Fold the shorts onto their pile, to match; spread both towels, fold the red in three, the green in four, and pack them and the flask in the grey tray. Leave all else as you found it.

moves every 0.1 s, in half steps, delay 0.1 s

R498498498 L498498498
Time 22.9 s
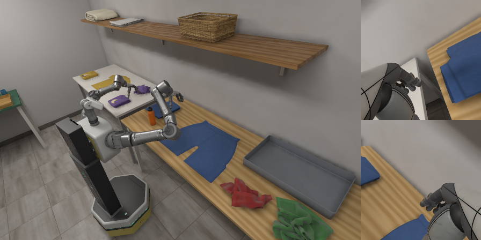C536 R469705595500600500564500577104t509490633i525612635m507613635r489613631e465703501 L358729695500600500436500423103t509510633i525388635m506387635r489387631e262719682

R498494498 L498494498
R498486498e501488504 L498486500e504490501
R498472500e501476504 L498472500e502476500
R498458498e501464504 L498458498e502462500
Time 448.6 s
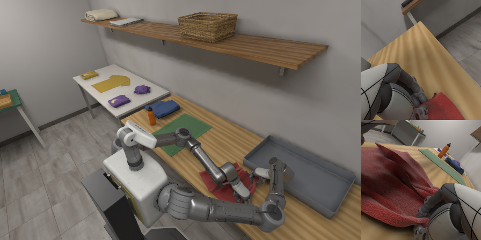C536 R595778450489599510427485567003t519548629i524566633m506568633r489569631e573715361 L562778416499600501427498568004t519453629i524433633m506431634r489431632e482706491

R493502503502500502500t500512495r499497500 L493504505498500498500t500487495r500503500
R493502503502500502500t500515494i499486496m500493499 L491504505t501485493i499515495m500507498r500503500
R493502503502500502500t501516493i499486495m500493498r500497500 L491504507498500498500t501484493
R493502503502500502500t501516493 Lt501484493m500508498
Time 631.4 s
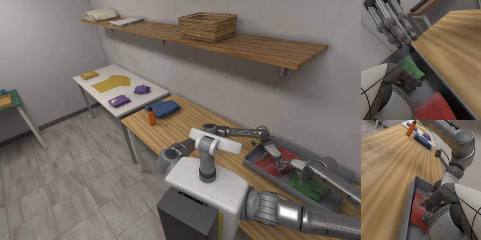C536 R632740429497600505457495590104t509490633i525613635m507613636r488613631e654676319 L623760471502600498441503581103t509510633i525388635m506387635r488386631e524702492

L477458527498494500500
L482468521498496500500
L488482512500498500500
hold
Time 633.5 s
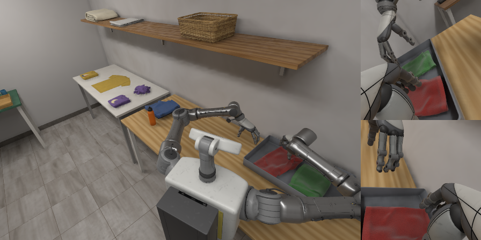C536 R636723465499600502510498599092t510498635i524607636m507606635r489606631e661694356 L588727500502600498419503558103t509510633i525388635m506387635r488386631e480683513

R490484559500518500500t500502499i500498499m500497500r500497500 L434472544502488500500
R490484559500520500500t500503500i500499500 L434472544500488502500
R490486559500520498500t500512501i500494501m500495500r500497500 L434476544500488502500
R488486561500518498500t500502500i500498500m500498500 L434476546500488502500
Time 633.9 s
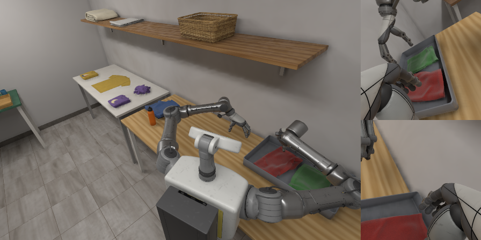C536 R634720478499600502524499597088t510499634i524603635m507603635r489603631e659694372 L574721510502600499414502551103t509510633i525388635m506387635r488386631e467679514

R486486559500518500500t500507500i500496500m500498500r500498500 L432478546500488502500
R485486558500518500500t500497499i500502499 L432480546500488502500e446484493
R485488558500520498500t500499500i500499500m500498500r500498500 L432480546502486502500
R484490560500520498500t500502500i500499500e472494574 L430482545502486502500
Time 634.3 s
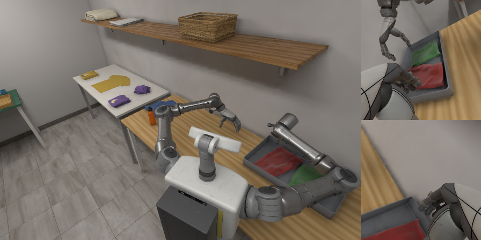C536 R632718490499600501536499593078t511505634i524599636m507600635r489601631e655695387 L561717519501600499410502543103t509510633i525388635m506387635r488386631e454676513

R482490560500518500500t500501500i500499500r500497500 L430484547500488500500
R481492558500518500500t500502500 L428490547500488500500
R479494557500518500500t500507500i500496500m500497500 L430492547502488502500
R482496546500516498500t500500499i500498500m500498500 L441494537502490502500
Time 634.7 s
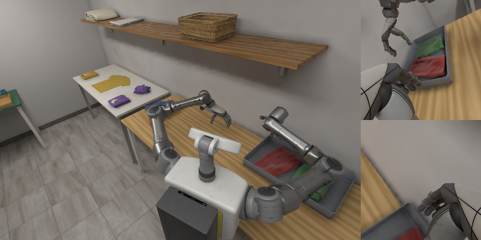C536 R629716503499600500549500587077t511505634i524599636m507599635r489598631e649693401 L547714529501600500406501534103t509510633i525388635m506387635r488386631e442674511

R487498532500510498500t500504500i500498500 L457496526500492502500
R493498515t499496500 L478496513
R500498502502502500500
L501498496
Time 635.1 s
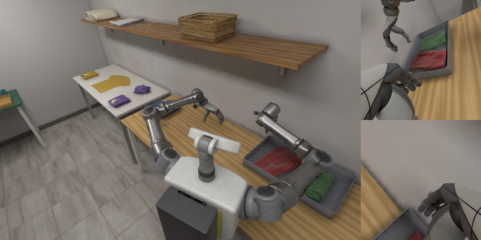C536 R626716511500600499556500583072t512508634i524596636m507597635r489598631e644692410 L537714536500600500404500529103t509510633i525388635m506387635r488386631e435673509

hold
hold
hold
hold
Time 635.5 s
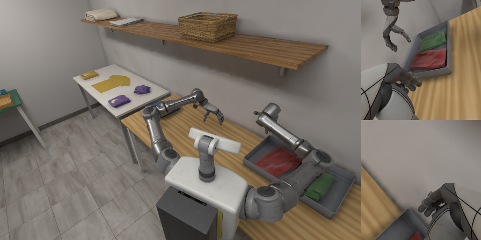C536 R626716511500600500556500583075t511505634i524596636m507597635r489598631e644692410 L537714536500600500404500529103t509510633i525388635m506387635r488386631e435673509

R501500496 L503498496
hold
hold
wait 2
B500502500
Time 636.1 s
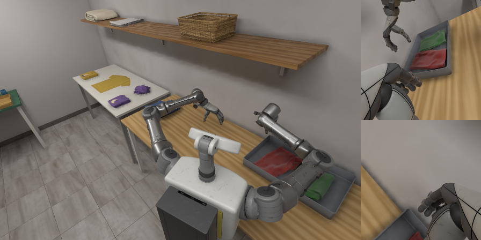C536 R626716511500600500556500583075t511505634i524596636m507597635r489598631e644693410 L537714536500600500404500529103t509510633i525388635m506387635r488386631e435673509

B500507500
B500512500
B499518501
B499523502
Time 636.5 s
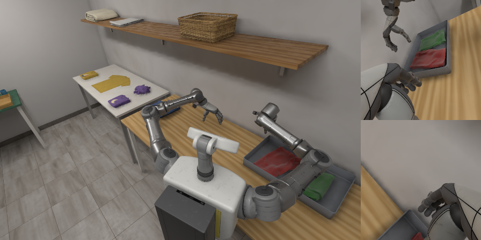C536 R624716512500600500556500583075t511505634i524596636m507597635r489598631e642693411 L535713537500600500404500529103t509510633i525388635m506387635r488386631e433673510

B499528502
B499532501
B499537501
B499541502
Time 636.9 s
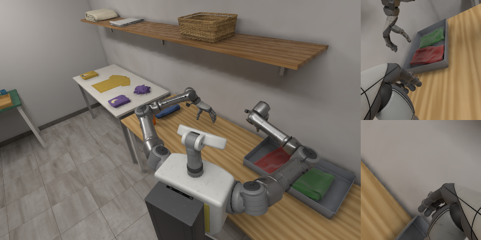C536 R612716519500600500555500583075t511505634i524596636m507597635r489598631e632693417 L523714543500600500404500528103t509510633i525388635m506387635r488386631e423673515

B499546502
B498550503
B498554503
B498558503
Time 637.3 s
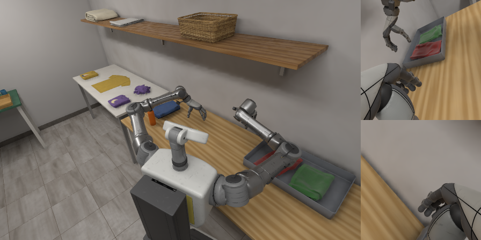C536 R595716529500600500555500584075t511505634i524596636m507597635r489598631e616693427 L506714553500600500404500528103t509510633i525388635m506387635r488386631e407673524

B498562502
B498564503
B497567504
B497569504
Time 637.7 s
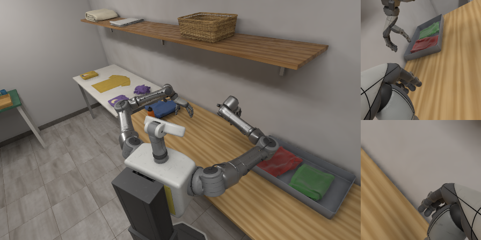C536 R571716543500600500554500584075t511505634i524596636m507597635r489598631e594693440 L482714566500600500404500527103t509510633i525388635m506387635r488386631e384673536

B498572503
B498574503
B497576503
B497576504
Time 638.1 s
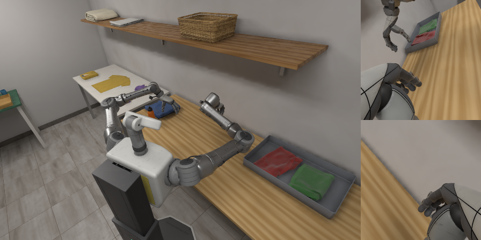C536 R544716558500600500553500585075t511505634i524596636m507597635r489598631e568693456 L454714581500600500403500526103t509510633i525388635m506387635r488386631e357673549

B498577504
B498578504
B497579503
B497579504
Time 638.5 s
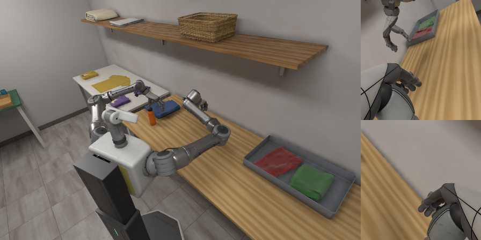C536 R514716575500600500553500585075t511505634i524596636m507597635r489598631e540693473 L424714596500600500403500525103t509510633i525388635m506387635r488386631e327673563

B497577504
B497577504
B497575503
B498574503
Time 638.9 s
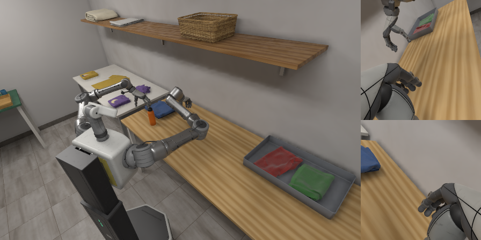C536 R484716591500600500552500586075t511505634i524596636m507597635r489598631e511693489 L394714611500600500403500524103t509510633i525388635m506387635r488386631e298673577

B498572504
B498570504
B497568503
B498564503
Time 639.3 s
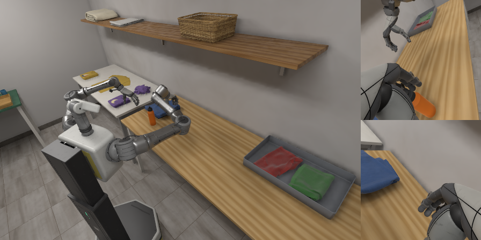C536 R456716605500600500551500586075t511505634i524596636m507597635r489598631e484693504 L366714625500600500403500523103t509510633i525388635m506387635r488386631e270673590

R501498494500500500500 B498561503
B498558503
B498555502
B498550502
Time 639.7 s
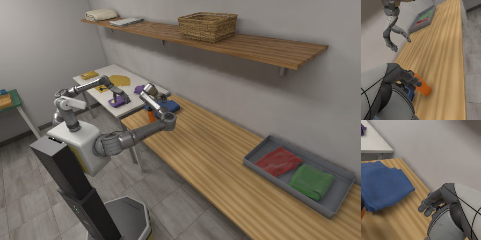C536 R433716617500600500550500587075t511505634i524596636m507597635r489598631e461693516 L343714636500600500403500522103t509510633i525388635m506387635r488386631e246673601

B499546502
R503498496 B499541502
B499537502
B498532502
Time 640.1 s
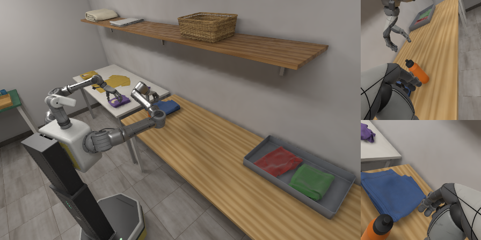C536 R415716626500600500550500587075t511505634i524596636m507597635r489598631e443693526 L325714644500600500402500522103t509510633i525388635m506387635r488386631e228673609

B499528501
B499523501
B500518501
B500512501
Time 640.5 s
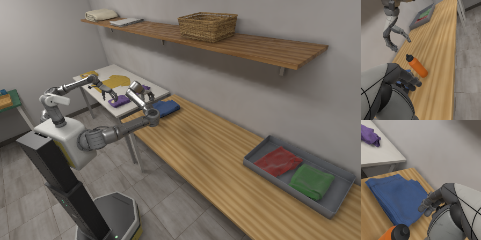C536 R405716631500600500549500587075t511505634i524596636m507597635r489598631e432693531 L314714649500600500402500521103t509510633i525388635m506387635r488386631e216673614

B500507500
hold
hold
hold
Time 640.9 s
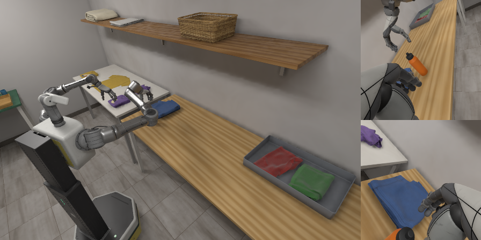C536 R403716632500600500549500587075t511505634i524596636m507597635r489598631e429693533 L312714650500600500402500521103t509510633i525388635m506387635r488386631e213673615

hold
hold
R504508501t500501500r500499500
R510520502502500498500t500506500i500497500m500498500r500497500
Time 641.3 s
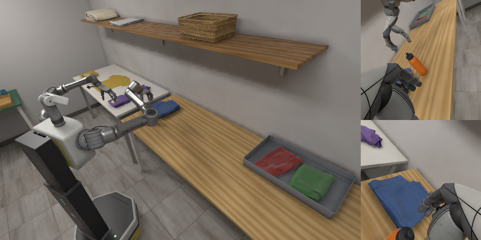C536 R403716632500600500549500587075t511505634i524596636m507597635r489598631e429693533 L312714650500600500402500521103t509510633i525388635m506387635r488386631e213673615

R516536503504500499500t500501500i500499500m500499500r500498500
R517544505505500497500t500503500i500498500m500498500r500497500
R514550504505500497500t500511500i500493500m500495500
R508552501504500499500t500502500i501497500m500497500r500497500
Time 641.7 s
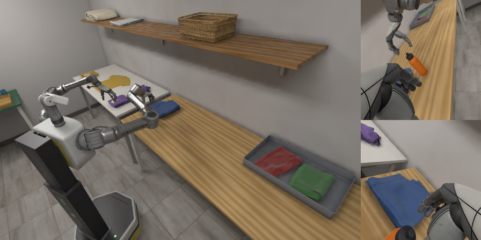C536 R406724634502600502549497587070t512508634i524594636m507595635r489595631e429697532 L312714650500600500402500521103t509510633i525388635m506387635r488386631e213673615

R502554498t500502500r500497500
R501550496t500505499i500496499m500496499r500496500
R501542496t500499500i500499500m500498500
R500530498t500499500m500498500
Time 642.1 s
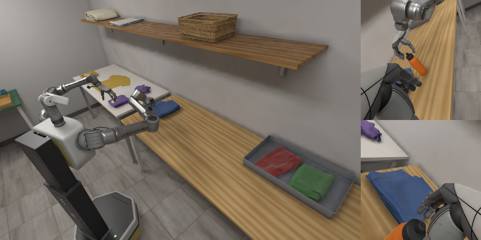C536 R406735634502600503549496587058t513515634i525589635m507590635r489591631e429704530 L312714650500600500402500521103t509510633i525388635m506387635r488386631e213673615

R500518498
hold
Rt500499500
Rt500501500i500498500m500498500r500498500
Rt500502500i500499500m500499500r500497500
Rt501511499i499494500m500497500
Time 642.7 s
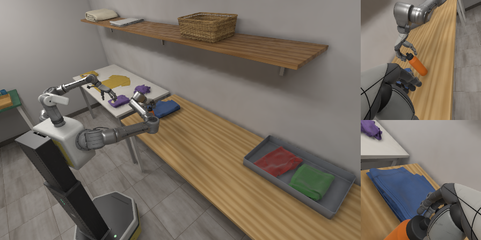C536 R406738634502600504549496587060t512513634i525589636m507589635r489589631e429706529 L312714650500600500402500521103t509510633i525388635m506387635r488386631e213673615

Rt500502500i500498500m500498500
Rt500507499i500495499m500496499r500497500
Rt500499500i500499500m500499500r500499500
Rt500501500i500496500m500496500r500496500
Rt500502500i500498500m500499500r500496500
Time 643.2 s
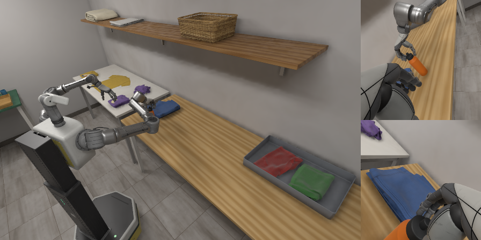C536 R406738634502600504549496587049t514520634i525584635m507585635r489586631e429706529 L312714650500600500402500521103t509510633i525388635m506387635r488386631e213673615

Rt501513498i500492499m500496499
Rt500501500i500499500m500498500r500499500
Rt500503500i500498500r500497500
Rt500512498i499492499m500496500r500495500
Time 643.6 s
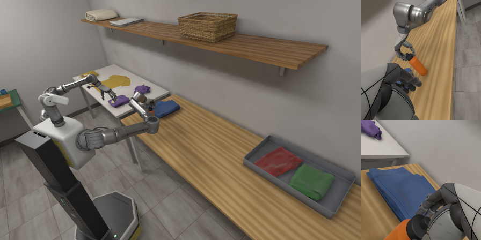C536 R406738634502600504549496587040t514525633i525580635m506582635r489582631e429706529 L312714650500600500402500521103t509510633i525388635m506387635r488386631e213673615

Rt502525493i499485497m500492498r500497500
Rt502524493i499485497r500496500
Rt501523493i499483496m500493498
Rt501525492i498482496m500492498
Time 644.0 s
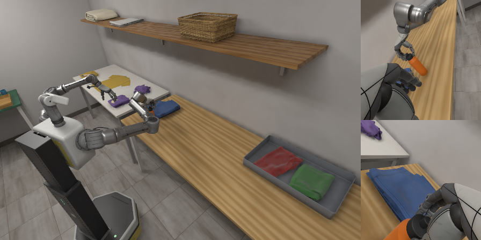C536 R406738634502600504549496587036t515527633i525580635m507580635r489578631e429706529 L312714650500600500402500521103t509510633i525388635m506387635r488386631e213673615

Rt502528491i498479495m500490498r500498500
Rt502528491r500497500
Rt502528491
Rt502529491
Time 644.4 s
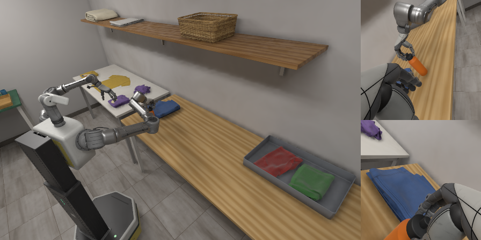C536 R406738634502600504549496587036t515527633i526579635m507579635r489575631e429706529 L312714650500600500402500521103t509510633i525388635m506387635r488386631e213673615

Rt502529490
Rt502529490
Rt502529490
Rt502529490
Rt502529490
R499496496t502529490
R501490496t502529490
R500480498t502529490
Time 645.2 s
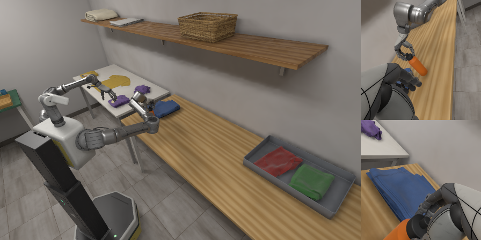C536 R406738634502600504549496587036t515527633i526579635m507579635r489573631e429706529 L312714650500600500402500521103t509510633i525388635m506387635r488386631e213673615

R500468498t502529491e501478506
R500460498t502529491
R501456496t502529490
R503456496t502529490 L501498496
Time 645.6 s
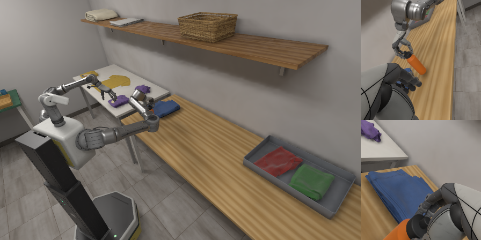C536 R406733634502600504549496587036t515527633i526579635m507579635r489573631e429702530 L312714650500600500402500521103t509510633i525388635m506387635r488386631e213673615

R507456497500502500500t502529490
R511458498t502529490
R513458496500502500500t502529490
R515462494500502500500t502529490
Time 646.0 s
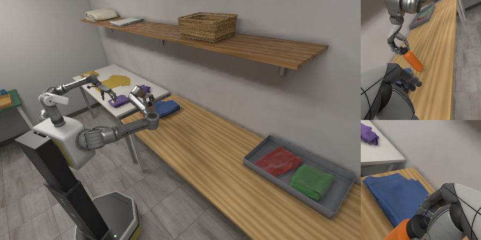C536 R407725634502600504550496587036t515527633i526579635m507579635r489573631e430698531 L312714650500600500402500521103t509510633i525388635m506387635r488386631e213673615

R519466495500504500500t502529490
R523468494t502529490
R530470493500504500500t502529490
R534474491t502529490
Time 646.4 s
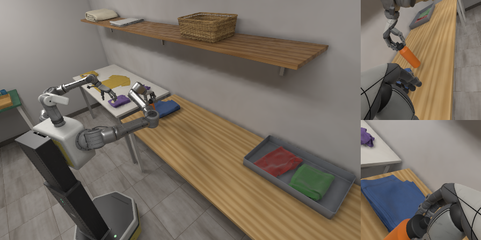C536 R411718634502600503552496586036t515527633i526579635m507579635r489573631e431694531 L312714650500600500402500521103t509510633i525388635m506387635r488386631e213673615

R530480493502504498500t502529490
R523486494t502529491
R513492494t502529491
Rt502529490
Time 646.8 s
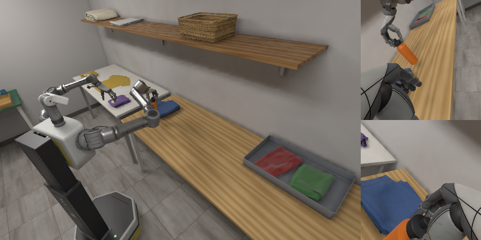C536 R417714633503600504554495584036t515527633i526579635m507579635r489573631e432692529 L312714650500600500402500521103t509510633i525388635m506387635r488386631e213673615

Rt502529490
R498498498t502529490
Rt502529490
Rt502529490 B500498499
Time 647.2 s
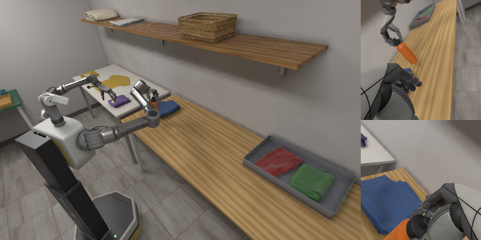C536 R418714633503600504554495584036t515527634i526579635m507579635r489573631e432692528 L312714650500600500402500521103t509510633i525388635m506387635r488386631e213673615

Rt502529490 B501494498
Rt502529490 B501488497
Rt502529491 B501483496
R505498495500500502500t502529491 B501478495
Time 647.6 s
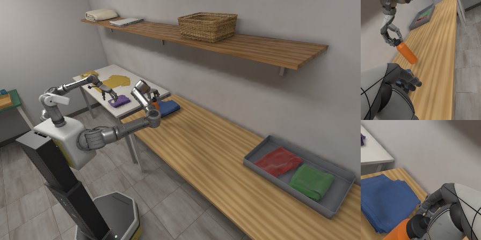C536 R421713631503600504554495584036t515527634i526579635m507579635r489573631e435692527 L316714649500600500402500522103t509510633i525388635m506387635r488386631e216673615

Rt503529490 B502473493
Rt503529490 B503468492
Rt503529490 B503464491
Rt503529490i497479495 B503460490
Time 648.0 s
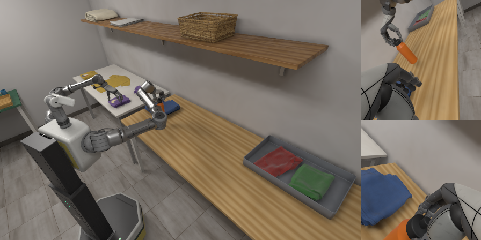C536 R435713623502600504556496583036t515527634i526579635m507579635r489573631e445692520 L330714644500600500403500524103t509510633i525388635m506387635r488386631e228673612

Rt503529490 B503456488
Rt503529490m500490497 B504452487
Rt503529490 B504448486
Rt503529490 B504444486
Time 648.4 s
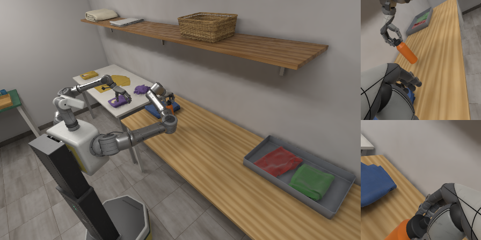C536 R457713611502600504559496581036t515527634i525579636m507579635r489573631e463692508 L353714635500600500404500527103t509510633i525388635m506387635r488386631e249673607

Rt503529490 B504440485
R501498496t503529490 B504437484
Rt502529490 B504434483
Rt502529490 B504431482
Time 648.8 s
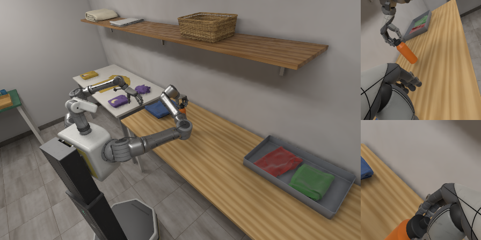C536 R485713594503600503562496578036t515527634i525579636m507579635r489573631e486692491 L382714622500600500405500531103t509510633i525388635m506387635r488386631e276673599

Rt502529490 B505429481
Rt502529490 B505427481
Rt502529490 B505425481
Rt502529490 B505423480
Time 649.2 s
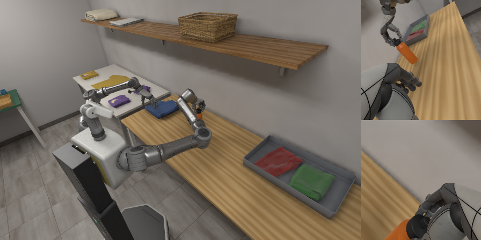C536 R518714571503600503566496575036t515527634i525579636m507579635r489573631e513692469 L417714605500600500407500536103t509510633i525388635m506387635r488386631e309673588

Rt502529490 B505422480
Rt502529490 B505421479
Rt502529490 B505421480
Rt502529490 B505421479
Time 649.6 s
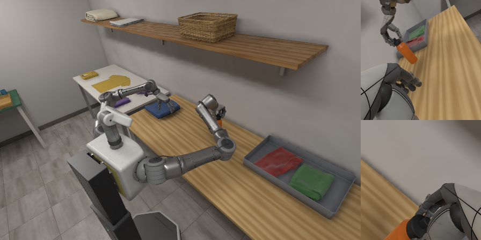C536 R552714544503600503570496571036t515527634i525579636m507579635r489573631e541692443 L453714584500600500409500542103t509510633i525388635m506387635r488386631e344673573

Rt502529490 B505420479
Rt502529490 B505421480
Rt502529490 B506421480
Rt502529490 B505423480
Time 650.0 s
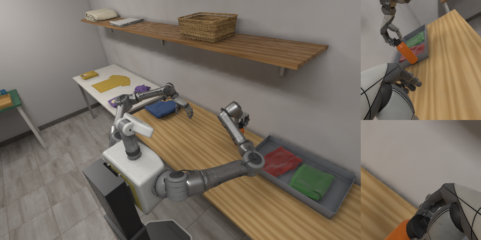C536 R585714515503600503574496567036t515527634i525579636m507579635r489573631e568692415 L489714561500600500412500547103t509510633i525388635m506387635r488386631e379673556

Rt502529490 B505424480
Rt502529490 B505425481
Rt502529490 B505427481
Rt502529490 B504429482
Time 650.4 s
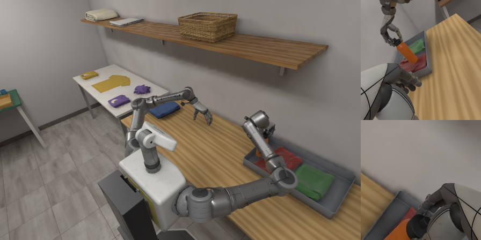C536 R615713486503600503578496562036t515527634i525579636m507579635r489573631e593692386 L522714537500600500415500552103t509510633i525388635m506387635r488386631e412673538

Rt502529490 B504433482
Rt502529490 B505435483
Rt502529490 B505438484
Rt502529490 B504441485
